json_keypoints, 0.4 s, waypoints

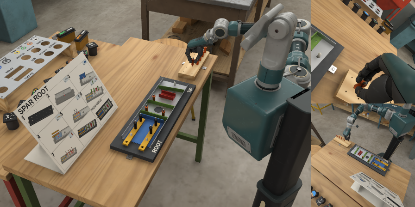R 611 -194 108, 4 3 -100, 86 52 5, 5, tips 15 35 124, 23 55 125, 6 56 125, -9 40 62, -21 39 56. Base. Camera -437 768 1013, 63 -44 -64, -58 -82 0
{"arm": {"points": [605.9, -197.8, 227.6, 599.9, -200.2, 107.1, 621.5, -187.2, 108.4], "thumb": [15.1, 35.1, 123.9], "index": [23.4, 55.1, 125.1], "middle": [6.3, 55.6, 125.2], "ring": [-9.4, 40.2, 62.3], "little": [-20.8, 39.3, 56.4]}, "base": [0.0, 0.0, 0.000]}

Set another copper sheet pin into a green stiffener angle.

{"arm": {"points": [556.3, -112.3, 227.6, 551.7, -114.3, 107.3, 568.8, -104.0, 108.2], "thumb": [15.2, 37.8, 122.6], "index": [23.0, 53.4, 124.4], "middle": [6.2, 54.0, 124.4], "ring": [-10.4, 41.2, 60.3], "little": [-20.4, 40.1, 55.8]}, "base": [-0.1, 0.1, 0.000]}
